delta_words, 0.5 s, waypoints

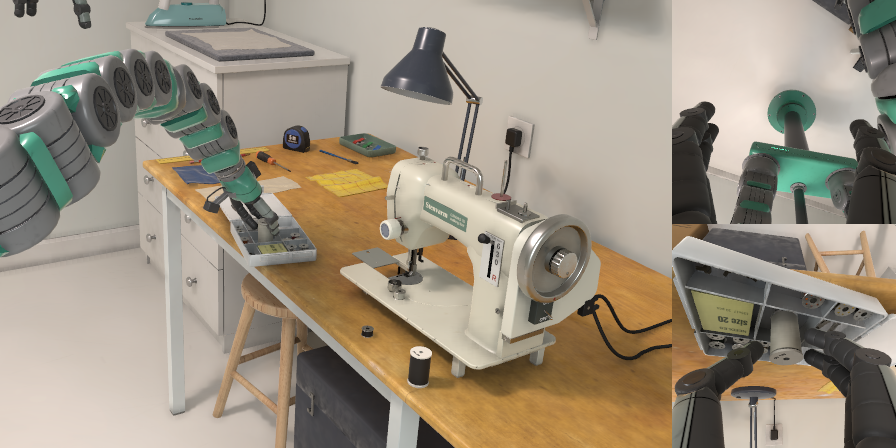R -111 620 1487, 40 85 35, -64 -1 76, 39, tips 0 -29 145, 12 27 147, -12 28 147. L -444 204 1328, 0 100 0, 82 0 -57, 126, tips 0 75 145, 12 -74 147, -12 -74 147. Camera 672, 2 38 92, 100 -5 0

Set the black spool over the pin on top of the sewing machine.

R right 8 up 41 near 13 tipaway 0 open 1t500500500i500500500m500500500 L right 0
